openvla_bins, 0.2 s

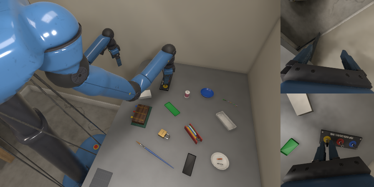R 163 -82 1080, 4 65 76, -7 -75 65, 16. L -175 -245 1251, 13 58 81, -50 -67 55, 94. Base. Camera 834, -5 -65 -76

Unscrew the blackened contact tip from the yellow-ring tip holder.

128 128 129 128 129 129 42 128 128 128 128 128 128 255 128 128 128
